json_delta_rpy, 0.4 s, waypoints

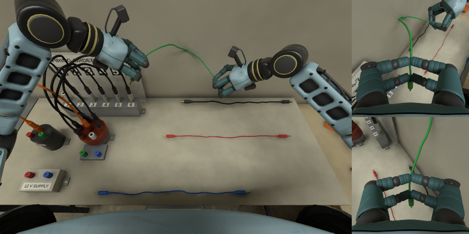R 521 -140 179, 36 61 -71, 86 -51 -1, 0, tips 19 -5 110, 19 7 110, -19 6 110, -19 -5 110. L 486 86 289, 39 -59 -71, -83 -55 0, 0, tips 19 6 109, 19 -7 109, -19 -8 109, -19 8 109. Base. Head 0 57. Camera 130 -4 571, 54 0 -84, 0 -100 0

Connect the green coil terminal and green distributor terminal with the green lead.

{"right": {"position": {"x": -4.0, "y": 2.8, "z": 2.5}, "rotation": {"roll": -0.2, "pitch": -0.2, "yaw": 0.0}, "thumb": {"thumb_x": 0.0, "thumb_y": 4.2, "thumb_z": -2.6}, "index": {"index_x": 0.0, "index_y": -7.2, "index_z": -4.6}, "middle": {"middle_x": 0.0, "middle_y": -6.4, "middle_z": -4.5}, "ring": {"ring_x": 0.0, "ring_y": 6.4, "ring_z": -4.5}}, "left": {"position": {"x": -4.0, "y": 3.1, "z": 1.6}, "rotation": {"roll": -0.2, "pitch": -0.2, "yaw": 0.0}, "thumb": {"thumb_x": 0.0, "thumb_y": -3.2, "thumb_z": -2.2}, "index": {"index_x": 0.0, "index_y": 5.2, "index_z": -3.3}, "middle": {"middle_x": 0.0, "middle_y": 4.4, "middle_z": -2.7}, "ring": {"ring_x": 0.0, "ring_y": -3.6, "ring_z": -2.8}}, "base": {"forward": -60.7, "left": 45.4, "turn_left": 0.0}, "head": {"pan": -0.1, "tilt": 0.0}}
